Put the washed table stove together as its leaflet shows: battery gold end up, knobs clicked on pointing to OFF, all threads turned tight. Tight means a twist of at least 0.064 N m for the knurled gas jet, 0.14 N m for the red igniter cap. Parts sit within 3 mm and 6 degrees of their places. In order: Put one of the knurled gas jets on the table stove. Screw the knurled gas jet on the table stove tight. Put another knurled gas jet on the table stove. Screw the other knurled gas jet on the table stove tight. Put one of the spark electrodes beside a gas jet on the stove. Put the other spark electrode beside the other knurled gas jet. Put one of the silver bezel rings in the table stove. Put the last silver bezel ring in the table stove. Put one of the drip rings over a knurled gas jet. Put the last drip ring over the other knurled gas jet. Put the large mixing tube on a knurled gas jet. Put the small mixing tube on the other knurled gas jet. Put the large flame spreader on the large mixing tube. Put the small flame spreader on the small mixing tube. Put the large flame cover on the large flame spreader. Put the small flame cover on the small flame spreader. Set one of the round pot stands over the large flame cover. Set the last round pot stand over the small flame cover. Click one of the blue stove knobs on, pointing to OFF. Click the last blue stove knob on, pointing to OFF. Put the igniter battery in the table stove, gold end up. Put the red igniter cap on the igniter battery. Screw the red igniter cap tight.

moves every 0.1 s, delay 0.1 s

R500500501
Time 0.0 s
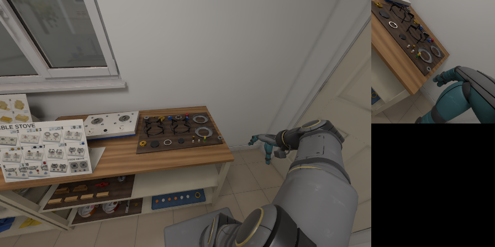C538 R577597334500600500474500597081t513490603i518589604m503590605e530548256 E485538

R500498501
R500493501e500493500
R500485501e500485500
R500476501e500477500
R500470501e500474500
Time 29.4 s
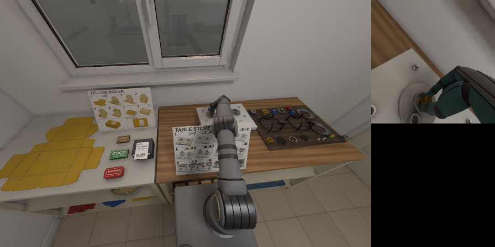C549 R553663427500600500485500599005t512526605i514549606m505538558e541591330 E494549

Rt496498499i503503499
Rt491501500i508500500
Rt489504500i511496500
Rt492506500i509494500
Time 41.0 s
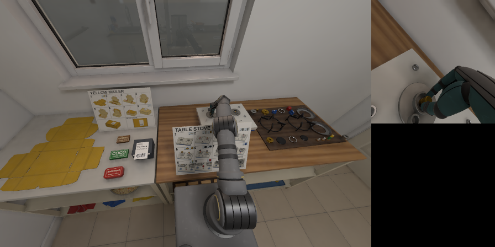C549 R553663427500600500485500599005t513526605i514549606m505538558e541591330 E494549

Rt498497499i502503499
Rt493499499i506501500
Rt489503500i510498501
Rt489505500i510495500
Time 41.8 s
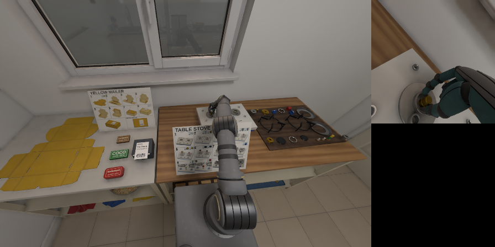C549 R553663427500600500486500599000t502529604i524547605m505538558e541591330 E494549

Rt510507499i496492498
Ri496493497
Rt510508498
Rt510509497i496492496
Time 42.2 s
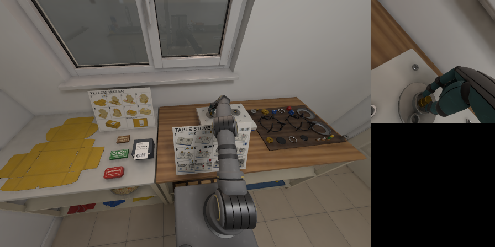C549 R553663427500600500486500599000t505530605i521545606m505538558e541591330 E494549

Rt511510496
Ri497490495
Rt510512496
hold
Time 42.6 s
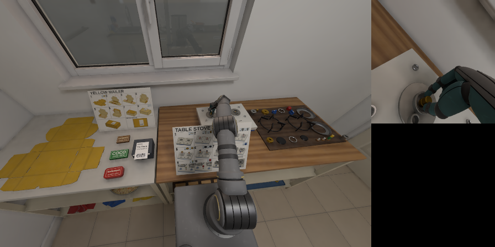C549 R553663427500600500485500599003t509527604i517548606m505538558e541591330 E494549

Ri499489496
Rt503498500i498503500
Rt502496500i498505500
Rt500496500i500505500
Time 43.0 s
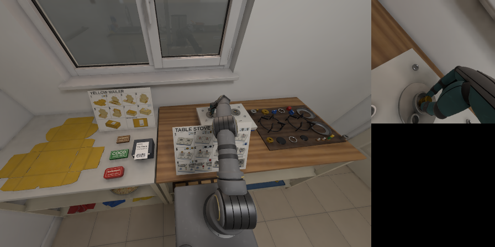C549 R553663427500600500485500599005t513526605i513549605m505538558e541591330 E494549

Rt495498500i504502500
Rt490501500i509499500
Rt489505500i511496500
Rt492506500i508494500
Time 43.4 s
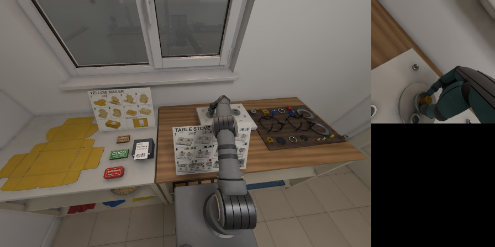C549 R553663427500600500486500599010t509523605i517553605m505538558e541591330 E494549

Rt499508499i501492499
Rt506511498i495489497
Rt510512498i494488496
Rt511507499i496492497
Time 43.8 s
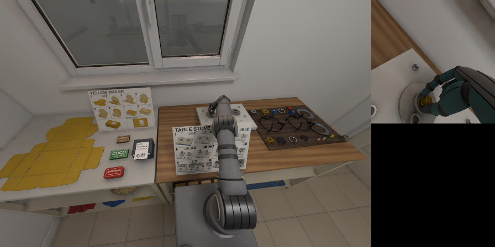C549 R553663427500600500486500599000t503530604i523545605m505538558e541591330 E494549

Ri496493497
Rt510507498
Rt509509497
Rt509510496i496491496
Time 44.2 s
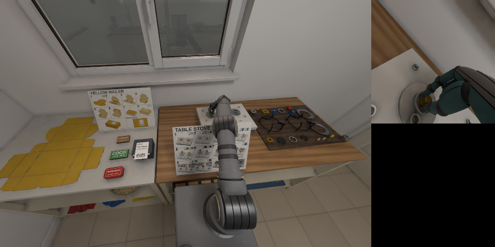C549 R553663427500600500486500599000t506529605i520546605m505538558e541591330 E494549

Rt509511496
Rt509512496i496490496
Rt509513496
hold
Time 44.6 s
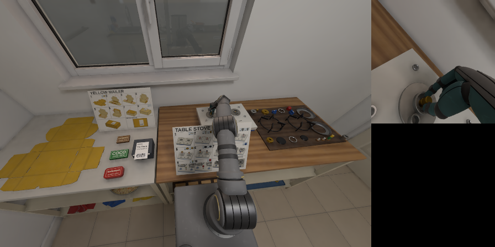C549 R553663427500600500485500599003t509527605i517547605m505538558e541591330 E494549

Rt503500499i499502499
Rt502497499i499505499
Rt501496499
Rt497497500i503503500
